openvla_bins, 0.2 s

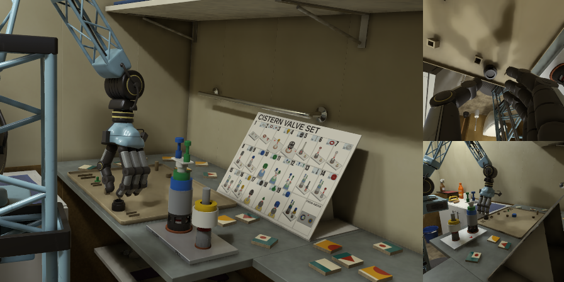R -253 125 1230, -6 100 3, 82 6 -57, 48, tips 0 -36 176, 30 34 178, 0 35 178, -30 34 178. Base. Camera 447, 6 -98 -19

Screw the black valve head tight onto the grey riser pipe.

126 129 132 128 130 129 79 128 128 128 128 128 128 128 128 128 128 128 128 128 128 128
